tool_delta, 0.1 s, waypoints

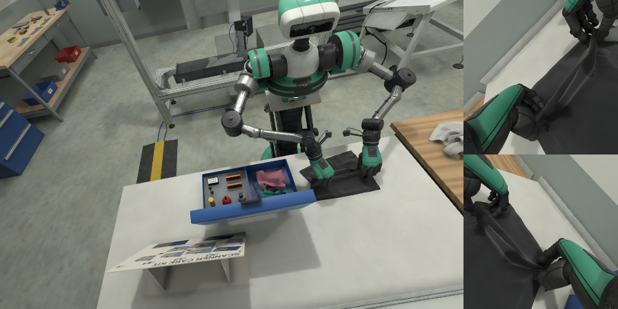R 285 877 496, -1 100 -1, 54 -1 -84, 0, tips 16 38 123, 21 51 125, 4 53 125, -13 47 122, -28 49 109. L 476 906 547, -1 100 -1, 7 1 100, 28, tips 15 -27 124, 21 -69 125, 4 -71 125, -13 -66 121, -27 -68 109. Base. Camera 1781, -11 78 61, 99 14 0

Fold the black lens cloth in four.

R501500500500500500500t501512496i499493497m501497499r500500500l500501500 L500500502499500500489t500491498i500505499m500503500r500500500l500501500 B500500500
